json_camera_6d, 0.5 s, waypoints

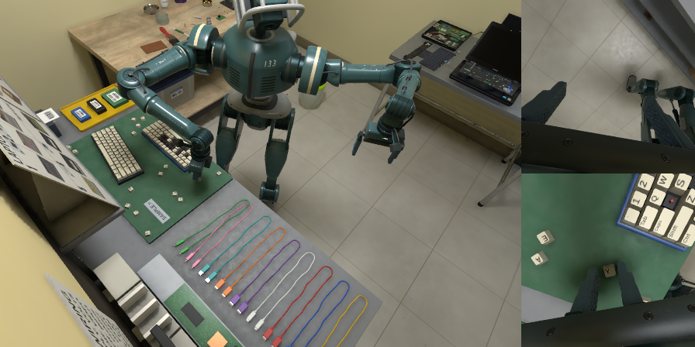R -247 1 1196, -25 56 79, 15 -79 60, 26. L 374 -61 1031, -8 60 80, -97 -23 8, 110. Base. Camera 1825, 8 -60 -80
{"right": {"position": [-0.247, 0.001, 1.196], "rotation": [-0.957, -0.268, -0.113, 0.150, -0.787, 0.599], "gripper": 0.026}, "left": {"position": [0.374, -0.061, 1.031], "rotation": [-0.237, 0.765, -0.599, -0.969, -0.234, 0.084], "gripper": 0.110}, "base": [0.000, 0.000, 0.000]}

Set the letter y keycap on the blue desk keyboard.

{"right": {"position": [-0.250, 0.017, 1.215], "rotation": [-0.960, -0.255, -0.119, 0.134, -0.785, 0.605], "gripper": 0.026}, "left": {"position": [0.374, -0.061, 1.031], "rotation": [-0.237, 0.765, -0.599, -0.969, -0.234, 0.084], "gripper": 0.110}, "base": [0.000, 0.000, 0.000]}
